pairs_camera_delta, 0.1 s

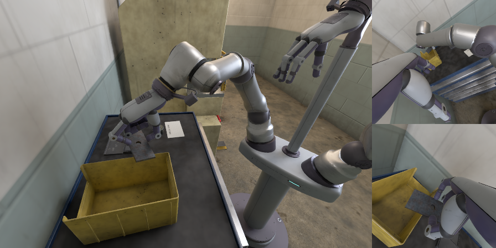R -130 53 460, -15 84 52, -90 11 -43, 16, tips 17 24 117, 26 80 114, 5 32 79, -11 28 71. L 312 -138 459, -4 82 57, 96 -12 25, 106, tips 17 12 136, 28 -115 137, 6 -116 138, -18 -116 134. Camera 1437, 4 -82 -57

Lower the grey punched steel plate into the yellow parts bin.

R: position x=-4 y=+27 z=-22 rotation rx=-3.9 ry=+5.6 rz=+5.7 grip=-15 thumb thumb_x=+3 thumb_y=+22 thumb_z=-9 index index_x=-2 index_y=-20 index_z=-12 middle middle_x=+0 middle_y=+0 middle_z=+0 ring ring_x=+0 ring_y=+0 ring_z=+0 | L: position x=+0 y=+0 z=+0 rotation rx=+0.1 ry=+0.0 rz=+0.0
